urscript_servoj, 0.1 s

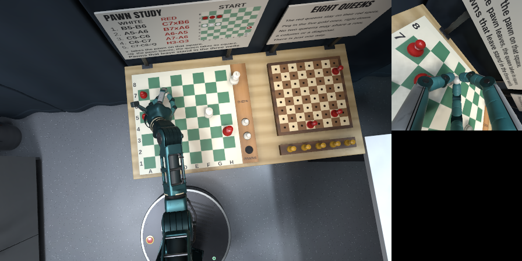R joints -21 21 76 29 -62 52, 634 234 54, 82 9 -57, 38 -83 41, 12, tips 0 -14 152, 12 7 152, -14 8 152. Torso joints 701. Base. Camera 419 56 1015, 12 3 -99, 26 -96 0
servoj([-0.3728, 0.3737, 1.3317, 0.5034, -1.0754, 0.9100])
rq_move(234)
set_thumb([0.000, -0.014, 0.152])
set_index([0.012, 0.007, 0.152])
set_middle([-0.014, 0.008, 0.152])
set_torso([0.701])
set_base([0.000, 0.000, 0.0000])

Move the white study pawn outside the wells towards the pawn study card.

servoj([-0.4301, 0.4117, 1.2484, 0.3931, -0.9477, 1.0762])
rq_move(255)
set_thumb([0.000, -0.010, 0.151])
set_index([0.010, 0.006, 0.151])
set_middle([-0.011, 0.006, 0.151])
